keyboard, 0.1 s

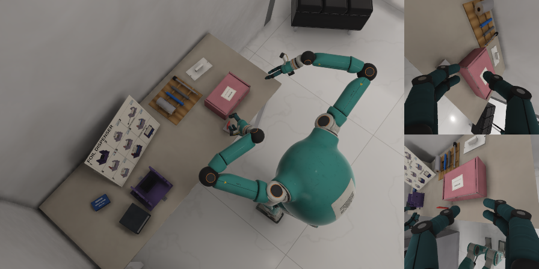R 339 1780 962, -73 69 -5, 48 57 67, 40, tips 0 -29 145, 12 28 147, -12 28 146. L 122 1782 690, -46 68 57, -14 -69 71, 40, tips 0 29 146, 12 -28 147, -12 -28 147. Base. Camera 1981, -2 94 33, 100 2 0

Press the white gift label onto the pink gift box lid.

esc
